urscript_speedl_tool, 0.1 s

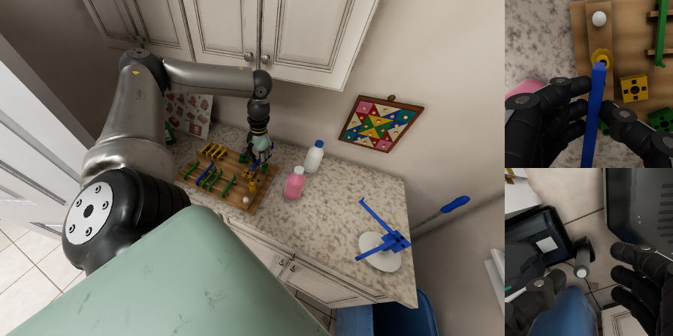R 238 1106 -304, -1 100 -1, -71 0 70, 40, tips 0 -30 145, 23 28 146, 0 28 146, -23 28 146. L 22 506 490, 1 100 -5, -80 4 59, 6, tips 0 17 144, 23 -6 147, 0 -7 146, -23 -7 146. Base. Head 45 48. Camera 1665, 0 74 67, 100 0 0

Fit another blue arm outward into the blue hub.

speedl(in_tool([-0.001, -0.003, 0.002, 0.00, 0.00, 0.00]), a=5) # right
rq_move(174) # right
set_thumb([0.000, 0.000, 0.000]) # right
set_index([0.000, 0.000, 0.000]) # right
set_middle([0.000, 0.000, 0.000]) # right
set_ring([0.000, 0.000, 0.000]) # right
speedl(in_tool([-0.007, -0.236, -0.056, 0.03, 0.00, 0.08]), a=5) # left
rq_move(255) # left
set_thumb([0.000, 0.000, 0.000]) # left
set_index([0.000, 0.000, 0.000]) # left
set_middle([0.000, 0.000, 0.000]) # left
set_ring([0.000, 0.000, 0.000]) # left
set_base([0.000, 0.000, 0.00])
set_head([0.00, 0.00])
